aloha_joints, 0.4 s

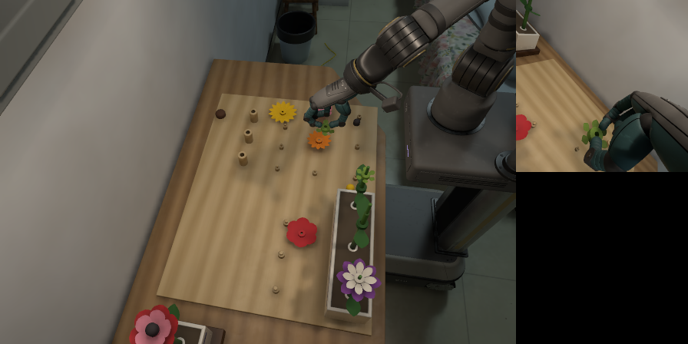R joints -56 -4 -13 105 -27 48 51, 408 257 293, 1 7 -100, 100 9 1, 7, tips 15 25 91, 15 50 92, 5 38 53. Torso joints 573. Base. Camera 414 736 878, 16 -51 -85, -98 -18 -7
[-0.972, -0.065, -0.227, 1.836, -0.470, 0.841, 0.892, 0.08, 0.015, 0.025, 0.091, 0.015, 0.050, 0.092, 0.005, 0.038, 0.053, 0.573, 0.000, 0.000, 0.000]

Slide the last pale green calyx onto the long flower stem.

[-1.094, 0.086, -0.066, 1.534, -0.525, 1.109, 1.131, 0.00, 0.016, 0.030, 0.088, 0.016, 0.046, 0.090, 0.005, 0.037, 0.054, 0.573, 0.000, 0.000, 0.000]
